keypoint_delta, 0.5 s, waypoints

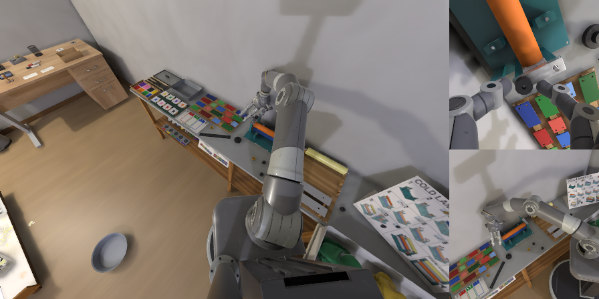R 230 768 779, -7 100 -3, -93 -8 -37, 34, tips 0 -29 176, 30 125 157, 0 28 179, -30 123 159. Base. Camera 896, 0 84 54, 100 0 0

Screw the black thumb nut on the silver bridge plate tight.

R501501500488499497510500503t500506500i500501500m500494500r500502498 B500500500
